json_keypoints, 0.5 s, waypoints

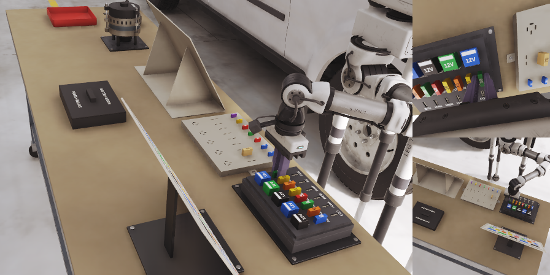R 622 173 47, 0 0 -100, 0 -100 0, 14. Base. Camera 1222 896 687, -40 -75 -52, -90 42 9
{"arm": {"points": [622.9, 172.9, 167.3, 622.4, 189.8, 47.3, 622.4, 155.9, 47.3]}, "base": [0.0, 0.0, 0.000]}

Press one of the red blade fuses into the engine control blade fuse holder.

{"arm": {"points": [617.9, 154.5, 189.7, 617.4, 171.5, 69.7, 617.3, 137.6, 69.7]}}
